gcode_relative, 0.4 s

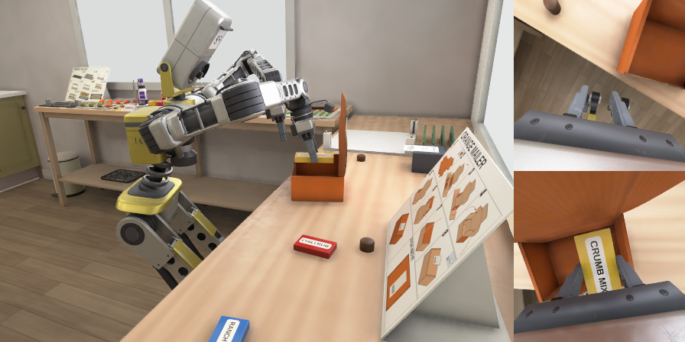R 476 -70 128, 28 -2 -96, -6 -100 1, 58. L 370 150 133, 17 0 -98, 0 -100 0, 40. Base. Camera 443 -1181 466, -12 94 -33, 99 12 -4

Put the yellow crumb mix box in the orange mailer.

T1 G91 G1 X4.2 Y8.8 Z-0.6 A0.3 B0.3 C0.9 S55.8
